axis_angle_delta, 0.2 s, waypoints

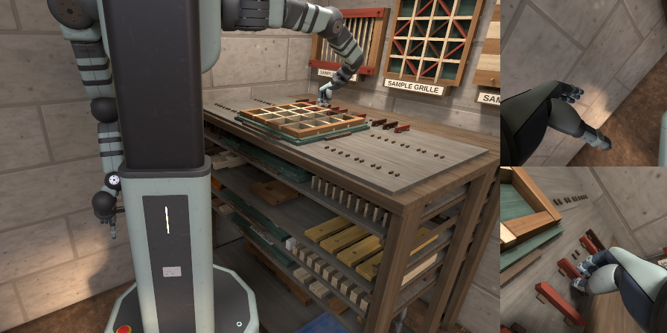R 475 -584 858, 0 0 -100, 87 50 0, 3, tips 13 32 104, 20 47 105, 5 47 106, -8 34 53. L 155 257 490, 7 3 -100, -90 -42 -8, 81, tips 13 10 103, 18 -89 104, 3 -89 105, -11 -90 102. Base. Camera -823 -126 1150, 91 -10 -40, -10 -99 3

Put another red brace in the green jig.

right position: 0.1 0.0 1.3; rotation: 0.21 -0.95 0.24 0.1; gripper: 0.0; thumb: 0.2 2.0 -0.9; index: -0.2 -1.0 -0.3; middle: -0.1 -1.0 -0.5; ring: 0.0 0.0 -0.2
left position: 0.0 0.0 0.0
base: 0.0 0.0 0.0
